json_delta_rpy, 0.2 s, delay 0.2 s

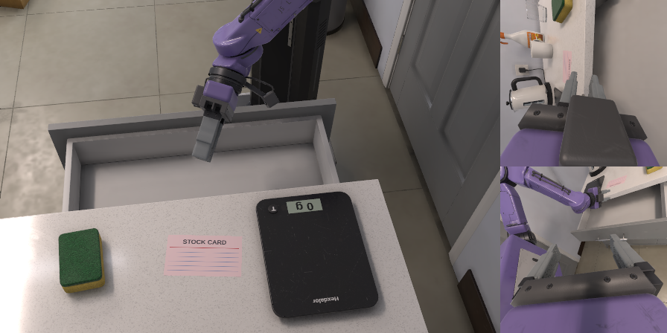R 336 -105 1151, 19 90 -40, 86 -35 -37, 94. L 579 275 956, 82 25 -52, -46 -25 -85, 26. Camera 1041 720 1775, -48 -35 -80, -61 80 1

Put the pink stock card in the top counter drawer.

{"left": {"position": {"x": 36.6, "y": 29.2, "z": 2.4}, "rotation": {"roll": 0.9, "pitch": 0.3, "yaw": -0.6}}}
